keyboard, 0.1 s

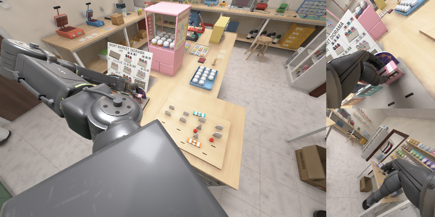R 550 161 -133, 32 92 21, 77 -38 50, 81, tips 13 -10 103, 18 89 104, 3 90 105, -11 90 102, -24 88 86. L -187 548 526, 2 100 4, -29 4 -95, 21, tips 12 -22 104, 20 -56 106, 5 -56 106, -8 -36 47, -18 -35 43. Base. Head 57 54. Camera 1474, 0 80 59, 100 0 0

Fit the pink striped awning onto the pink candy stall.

L> f2 x15
